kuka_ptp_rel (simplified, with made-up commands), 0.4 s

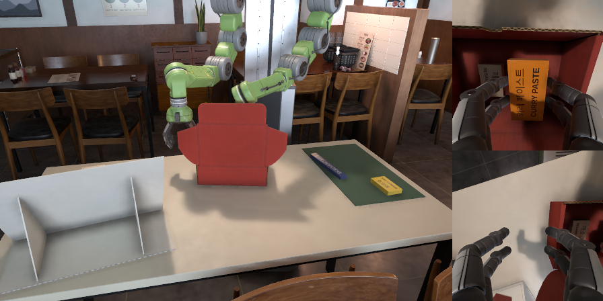R joints 25 -16 58 61 135 128 20, 443 -364 116, 0 0 -100, 1 100 0, 59, tips 19 -38 147, 18 37 147, -18 37 147, -18 -38 147. L joints -40 21 26 42 145 108 94, 475 -130 63, 0 1 -100, 2 100 1, 55, tips 18 35 146, 18 -36 146, -18 -36 146, -18 36 146. Torso joints 820. Base. Camera 1541 -156 622, -90 -3 -44, -3 100 -1

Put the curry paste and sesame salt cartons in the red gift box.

R: PTP_REL {A1 0.14, A2 -0.04, A3 0.01, A4 0.02, A5 0.07, A6 -0.03, A7 -0.11}
R: GRIP(59.7)
L: PTP_REL {A1 -0.01, A2 5.11, A3 -7.73, A4 -4.45, A5 4.29, A6 -9.58, A7 4.37}
L: GRIP(41.0)
L: SET_thumb({thumb_x 0.0, thumb_y 3.3, thumb_z 0.6})
L: SET_index({index_x 0.0, index_y -4.2, index_z 0.8})
L: SET_middle({middle_x 0.0, middle_y -4.2, middle_z 0.8})
L: SET_ring({ring_x 0.0, ring_y 4.2, ring_z 0.7})
